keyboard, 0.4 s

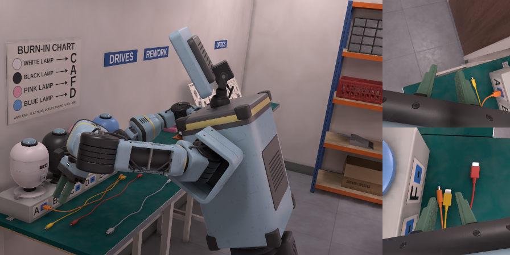R -234 761 1786, 3 87 50, 100 0 -7, 34. L -354 625 1203, -35 89 -29, -63 0 78, 34. Base. Camera 807, 3 28 96, 99 -10 0

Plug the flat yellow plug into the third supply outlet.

R> a2 r1 s11 e1 x14
